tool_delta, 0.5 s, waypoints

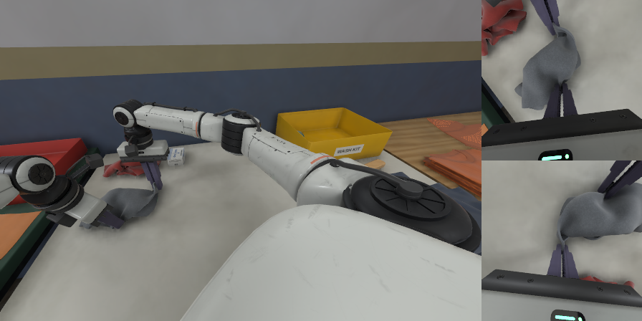R -290 433 458, 0 100 0, -100 0 -8, 4. L -348 430 307, 2 94 33, 93 11 -36, 7. Base. Head -57 36. Camera 448, 0 58 81, 100 0 0

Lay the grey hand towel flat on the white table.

R499496467496500510502 L509500472503500501501 B500500500
